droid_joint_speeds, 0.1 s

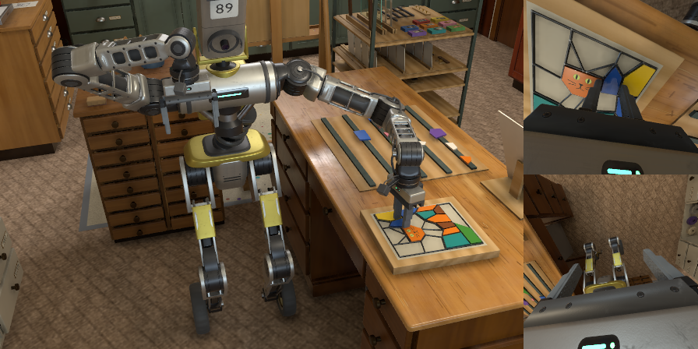R joints 136 39 -97 110 -48 99 -107, 318 -126 352, 0 0 -100, 0 -100 0, 110. L joints 48 60 -44 87 -111 96 -65, 460 404 46, 0 0 -100, -99 -13 0, 33. Torso joints 345. Base. Camera 1485 -179 931, -83 16 -54, 22 97 -5

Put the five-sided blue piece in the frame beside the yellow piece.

[0.00, 0.00, 0.00, 0.00, 0.00, 0.00, 0.00, 0.00, 0.00, 0.00, 0.00, 0.00, 0.00, 0.00, 0.00, 0.61, 0.000, 0.000, 0.000, 0.00]
